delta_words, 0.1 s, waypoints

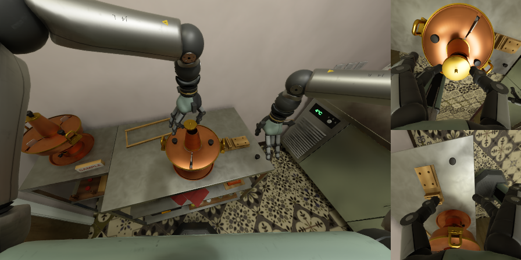R 322 514 382, -2 100 1, 14 1 -99, 66, tips 0 -43 145, 23 100 132, 0 41 146, -23 102 130. L -23 395 383, 0 100 -1, 92 0 39, 51, tips 0 36 145, 23 -78 145, 0 -33 147, -23 -79 145. Base. Head -1 49. Camera 727, 0 75 66, 100 0 0

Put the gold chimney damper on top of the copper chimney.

R left 1 tipaway 0 close 1i500503497m500500500r500500500 L right 10 down 4 near 1 tipaway 1 close 14t500488498i500500500m500518496r500499500 B500500500 E501500
